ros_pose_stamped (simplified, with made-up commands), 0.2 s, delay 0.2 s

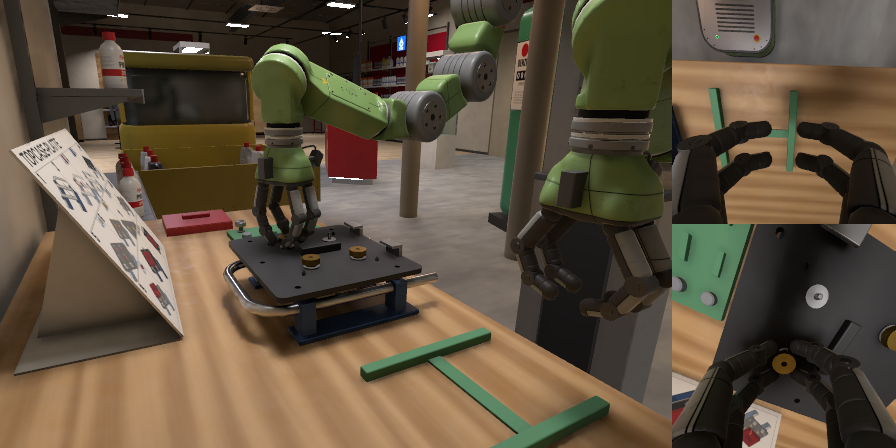R 583 -100 88, 0 0 -100, -46 89 0, 13, tips 18 -14 147, 18 15 147, -18 15 147, -18 -14 147. L 433 311 112, 0 0 -100, -1 100 0, 24, tips 18 20 131, 18 -20 131, -18 -20 131, -18 20 130. Base. Camera 818 536 302, -44 -85 -28, -89 46 0
right_pose: {position: {x: 0.5826, y: -0.1000, z: 0.0876}, orientation: {x: -0.237, y: 0.972, z: 0.001, w: 0.002}}
right_gripper: {position: 0.0129}
right_thumb: {thumb_x: 0.0183, thumb_y: -0.0142, thumb_z: 0.1469}
right_index: {index_x: 0.0184, index_y: 0.0147, index_z: 0.1466}
right_middle: {middle_x: -0.0184, middle_y: 0.0145, middle_z: 0.1466}
right_ring: {ring_x: -0.0184, ring_y: -0.0141, ring_z: 0.1467}
left_pose: {position: {x: 0.4328, y: 0.3107, z: 0.1125}, orientation: {x: -0.005, y: 1.000, z: 0.001, w: 0.000}}
left_gripper: {position: 0.0242}
left_thumb: {thumb_x: 0.0184, thumb_y: 0.0200, thumb_z: 0.1306}
left_index: {index_x: 0.0184, index_y: -0.0202, index_z: 0.1307}
left_middle: {middle_x: -0.0184, middle_y: -0.0200, middle_z: 0.1306}
left_ring: {ring_x: -0.0184, ring_y: 0.0204, ring_z: 0.1303}
base: {forward: 0.0000, left: 0.0000, turn_left: 0.000}

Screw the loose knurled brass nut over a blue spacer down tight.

right_pose: {position: {x: 0.5826, y: -0.0999, z: 0.0881}, orientation: {x: -0.651, y: 0.759, z: 0.000, w: -0.001}}
right_gripper: {position: 0.0131}
right_index: {index_x: 0.0184, index_y: 0.0147, index_z: 0.1467}
right_middle: {middle_x: -0.0184, middle_y: 0.0143, middle_z: 0.1465}
right_ring: {ring_x: -0.0184, ring_y: -0.0149, ring_z: 0.1463}
left_pose: {position: {x: 0.4328, y: 0.3109, z: 0.1124}, orientation: {x: -0.005, y: 1.000, z: 0.001, w: 0.000}}
left_gripper: {position: 0.0243}
left_thumb: {thumb_x: 0.0184, thumb_y: 0.0208, thumb_z: 0.1301}
left_index: {index_x: 0.0184, index_y: -0.0204, index_z: 0.1309}
left_middle: {middle_x: -0.0184, middle_y: -0.0207, middle_z: 0.1305}
left_ring: {ring_x: -0.0184, ring_y: 0.0210, ring_z: 0.1304}
base: {forward: -0.0001, left: -0.0001, turn_left: 0.000}
